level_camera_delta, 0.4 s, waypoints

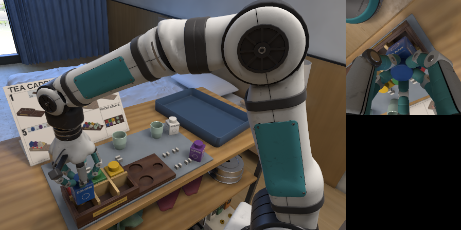R -214 489 463, 2 100 4, -60 -2 80, 27, tips 0 -21 146, 18 -5 144, 12 16 146, -13 19 147, -23 -7 146. Camera 651, 4 51 86, 100 -8 0

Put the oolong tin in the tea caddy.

R500505500500500500485t500531478i464509472m474469468r523462466l541515466
